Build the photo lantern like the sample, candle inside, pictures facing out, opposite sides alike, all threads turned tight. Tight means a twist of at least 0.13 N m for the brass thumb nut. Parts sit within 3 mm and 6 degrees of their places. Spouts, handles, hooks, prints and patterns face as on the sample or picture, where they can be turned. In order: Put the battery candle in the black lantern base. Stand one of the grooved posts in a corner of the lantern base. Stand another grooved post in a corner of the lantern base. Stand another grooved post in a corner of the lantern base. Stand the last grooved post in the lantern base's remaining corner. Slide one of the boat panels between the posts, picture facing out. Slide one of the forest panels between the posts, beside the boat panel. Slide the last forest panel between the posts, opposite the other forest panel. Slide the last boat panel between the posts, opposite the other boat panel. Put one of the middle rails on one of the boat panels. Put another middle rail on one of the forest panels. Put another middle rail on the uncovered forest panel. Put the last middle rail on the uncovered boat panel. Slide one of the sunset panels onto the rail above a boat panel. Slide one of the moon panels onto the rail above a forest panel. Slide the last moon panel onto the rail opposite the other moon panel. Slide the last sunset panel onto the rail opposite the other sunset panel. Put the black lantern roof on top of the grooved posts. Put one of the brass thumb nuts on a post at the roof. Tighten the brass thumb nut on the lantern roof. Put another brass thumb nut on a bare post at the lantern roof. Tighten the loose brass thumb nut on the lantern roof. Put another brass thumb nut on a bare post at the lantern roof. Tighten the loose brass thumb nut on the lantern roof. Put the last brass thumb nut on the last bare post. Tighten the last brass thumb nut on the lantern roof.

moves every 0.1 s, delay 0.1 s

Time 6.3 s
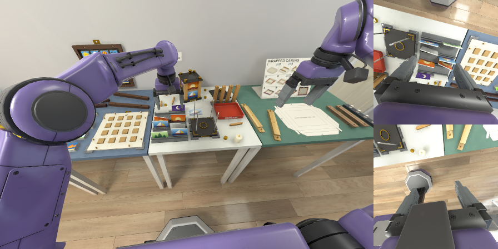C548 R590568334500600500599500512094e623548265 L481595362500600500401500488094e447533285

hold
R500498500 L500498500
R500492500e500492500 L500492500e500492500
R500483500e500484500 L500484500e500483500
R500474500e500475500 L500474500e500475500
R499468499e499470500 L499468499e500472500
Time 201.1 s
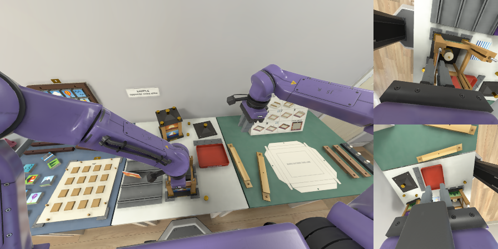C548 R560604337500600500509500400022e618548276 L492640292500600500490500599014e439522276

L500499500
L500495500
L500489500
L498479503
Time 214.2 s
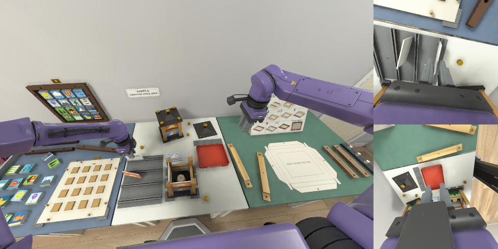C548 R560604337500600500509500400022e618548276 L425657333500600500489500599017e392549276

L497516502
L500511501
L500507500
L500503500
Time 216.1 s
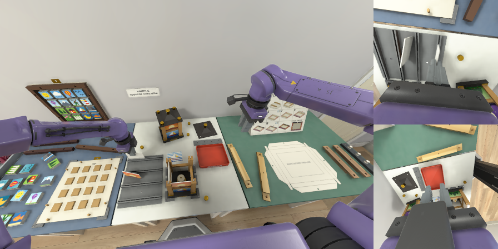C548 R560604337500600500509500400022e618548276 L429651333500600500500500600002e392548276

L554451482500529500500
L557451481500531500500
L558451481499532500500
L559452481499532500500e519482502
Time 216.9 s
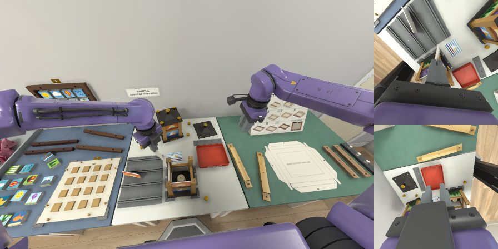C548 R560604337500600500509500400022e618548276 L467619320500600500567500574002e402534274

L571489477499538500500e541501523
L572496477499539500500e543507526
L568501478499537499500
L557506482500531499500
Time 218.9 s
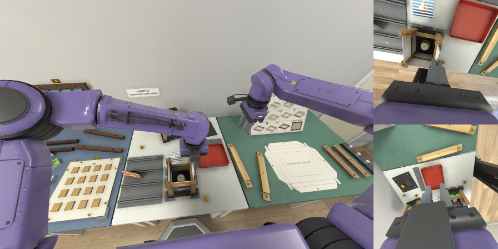C548 R560604337500600500509500400022e618548276 L505622308500600500599500510002e429538289

L500507499
L500507499
L500507499
L500506500
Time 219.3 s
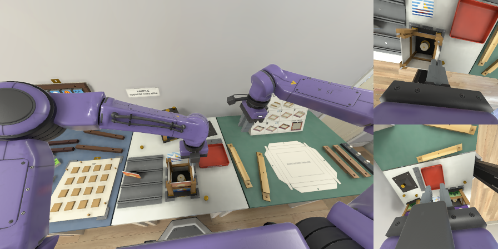C548 R560604337500600500509500400022e618548276 L506624308500600500599500510002e430539289

hold
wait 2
L500500500
L500504500
L500509500
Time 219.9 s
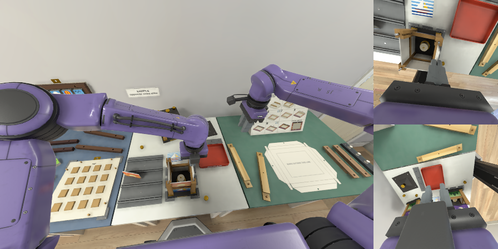C548 R560604337500600500509500400022e618548276 L506626308500600500599500510002e430539290

L499518500e501511506
L499525500
L499529499
L500527500
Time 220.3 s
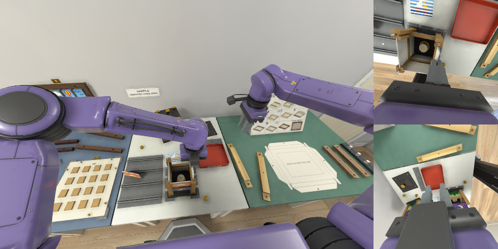C548 R560604337500600500509500400022e618548276 L505631308500600500599500510002e430542291

L500521500
L500515500
L500509499
L500506500
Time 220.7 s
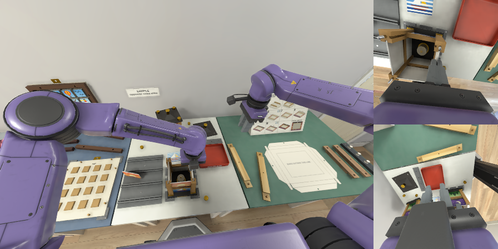C548 R560603337500600500509500400022e618548276 L505639308500600500599500510002e432546293

L500503500
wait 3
L500500500
hold
hold
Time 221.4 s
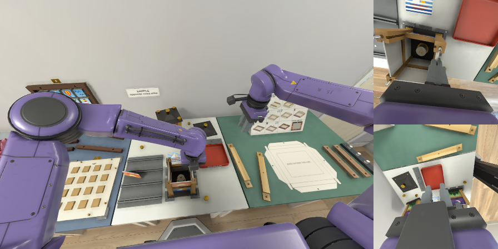C548 R560603337500600500509500400022e618548276 L506640308500600500599500510002e433546293

hold
L500500500500500500512
hold
hold
hold
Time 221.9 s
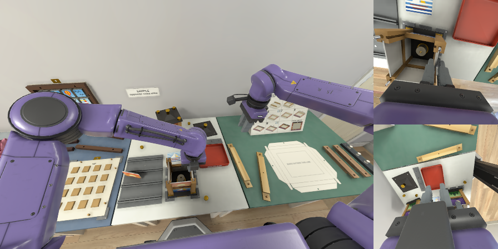C548 R560603337500600500509500400022e618548276 L506640308500600500599500510014e433546293

L499498500
L499494500
L498488500
L494479499500498500500
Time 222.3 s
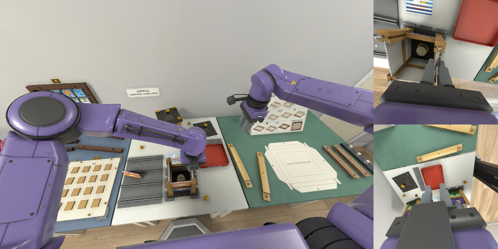C548 R560603337500600500509500400022e618548276 L505639308500600500599500510014e433546293

L486473499500493500503
L471472499500485500500
L454478499500477500500e460479479
L437488499500469500500e449481474
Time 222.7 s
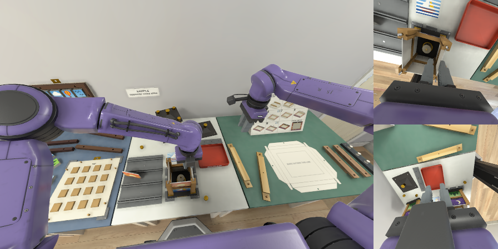C548 R560604337500600500509500400022e618548276 L499631308500600500598500521017e427540290

L427497498500464500500e444485469
L422506498499461500500e444490467
L422515497499461500500e448496466
L425524497499461500500e453503469
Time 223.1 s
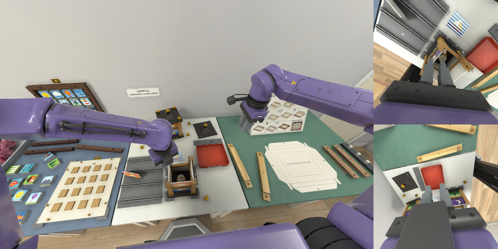C548 R560604337500600500509500400022e618548276 L476630307501600500581499558017e410535280

L427532497500462501500e458508472
L428537498500463501500
L430538498500465501500
L436536498500469501500
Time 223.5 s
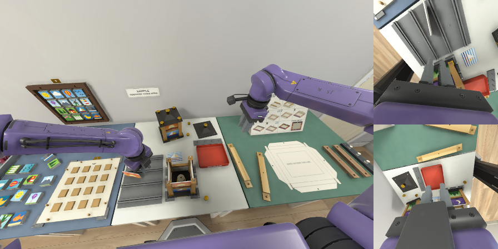C548 R560603337500600500509500400022e618548276 L451640306501600500548499588017e394537270

L447531498500474501500e477514483
L462522498500481501500e484512488
L476514499500488501500
L488507500500494501500
